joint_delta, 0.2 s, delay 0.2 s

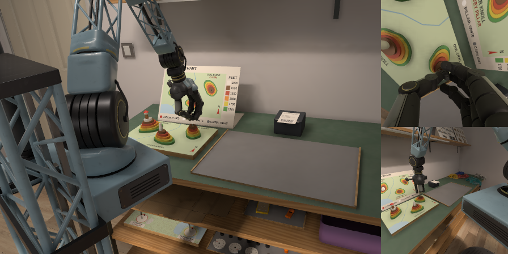R joints -46 36 -17 115 2 19 38, 629 305 130, 25 -3 -97, 96 -13 25, 11, tips 0 -15 175, 30 0 174, 0 20 179, -30 0 174. Torso joints 566. Base. Camera -219 -661 661, 59 69 -42, 73 -68 -9

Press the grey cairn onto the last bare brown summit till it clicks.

R533503532490511525476489t500510496i500500500m500481493r500500500 B500500500
